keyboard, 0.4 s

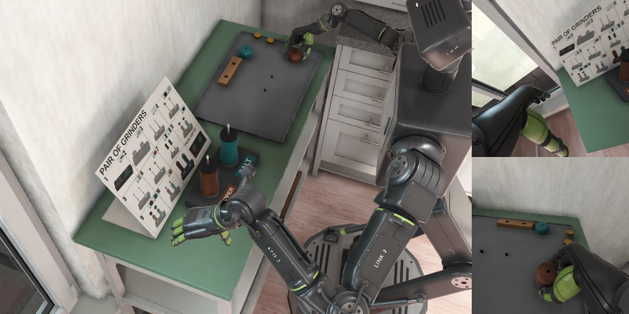R 221 1272 1497, -29 85 -44, -84 0 55, 32, tips 15 15 124, 15 79 126, 6 44 71, -10 40 63, -21 39 56. L -76 1060 602, 0 100 0, 97 0 -23, 96, tips 15 12 123, 21 -106 124, 4 -106 125, -13 -107 122, -28 -104 102. Base. Camera 2085, 0 78 62, 100 0 0

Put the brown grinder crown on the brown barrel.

R> a13 r33 s24 q1 x15 thumb 0 1 0 index 0 -1 -1 middle 0 0 -3 ring 0 0 -3 little -1 1 -2
